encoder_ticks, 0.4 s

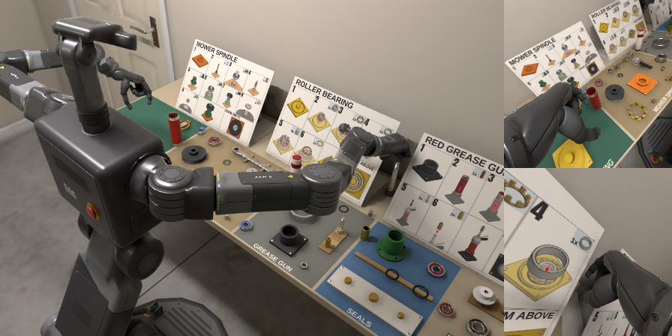R joints 83 43 -97 60 -154 42 -103, 720 -427 163, 40 -23 -89, 83 -33 45, 16, tips 15 24 124, 15 68 125, 6 43 75, -10 40 66, -22 39 60. L joints 56 101 -63 115 119 -47 -10, 345 382 205, -12 -32 -94, -94 34 0, 35, tips 15 -12 124, 15 -81 126, 6 -44 75, -10 -40 67, -22 -39 60. Torso joints 361. Base. Camera -384 -811 1054, 56 51 -65, 67 -74 0
2993,2538,945,2736,292,2526,871,16,15,24,124,15,68,125,6,43,75,-10,40,66,-22,39,60,2688,3200,1336,3351,3405,1508,1930,35,15,-12,124,15,-81,126,6,-44,75,-10,-40,67,-22,-39,60,361,0,0,2048

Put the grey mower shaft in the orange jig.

2971,2525,950,2715,236,2509,917,17,15,25,124,15,68,126,6,43,75,-10,40,66,-21,39,60,2688,3200,1336,3351,3405,1508,1930,35,15,-12,124,15,-81,126,6,-43,74,-10,-41,66,-21,-40,60,361,0,0,2048
